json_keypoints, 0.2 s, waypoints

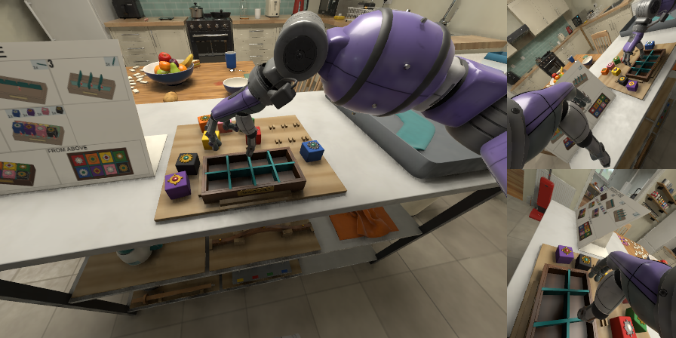R 510 -18 89, 1 4 -100, 47 88 4, 64, tips 15 7 124, 24 86 126, 7 86 125, -10 40 66. L 363 363 274, 0 -1 -100, -91 42 0, 96, tips 15 12 123, 21 -106 124, 4 -106 125, -13 -107 122. Base. Head -10 46. Camera 206 -14 331, 68 -12 -72, -17 -99 0
{"right": {"points": [508.5, -22.5, 209.2, 490.2, -54.8, 87.7, 529.2, 19.3, 91.0], "thumb": [15.1, 7.4, 124.4], "index": [23.8, 85.8, 125.8], "middle": [6.5, 86.5, 125.4], "ring": [-10.1, 39.9, 66.0]}, "left": {"points": [363.0, 364.0, 394.1, 310.0, 387.6, 274.1, 415.3, 339.1, 274.1], "thumb": [15.0, 12.0, 123.1], "index": [21.1, -105.7, 124.2], "middle": [4.0, -106.2, 125.3], "ring": [-12.5, -106.9, 121.5]}, "base": [0.0, 0.0, 0.000], "head": [-0.170, 0.806]}

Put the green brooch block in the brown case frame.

{"right": {"points": [525.2, -27.3, 210.2, 501.9, -56.2, 88.7, 552.6, 10.5, 92.0], "thumb": [15.2, 7.2, 124.4], "index": [23.8, 86.0, 125.8], "middle": [6.5, 86.7, 125.5], "ring": [-10.1, 40.0, 66.0]}, "left": {"points": [362.8, 363.9, 394.4, 309.8, 387.5, 274.3, 415.2, 339.0, 274.4]}}
